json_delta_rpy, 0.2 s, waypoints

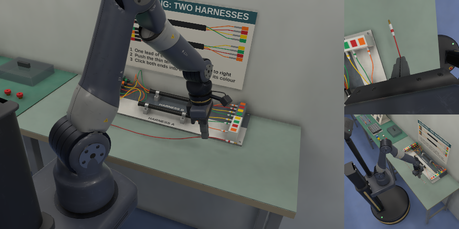R 411 -192 80, 4 -21 -98, -98 -17 0, 1. Base. Camera -380 -430 691, 76 34 -55, 44 -89 6

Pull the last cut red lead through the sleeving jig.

{"arm": {"position": {"x": 0.9, "y": -1.8, "z": -2.0}, "rotation": {"roll": 0.0, "pitch": 0.1, "yaw": 0.1}, "grip": 0.00}, "base": {"forward": 0.0, "left": 0.1, "turn_left": 0.0}}
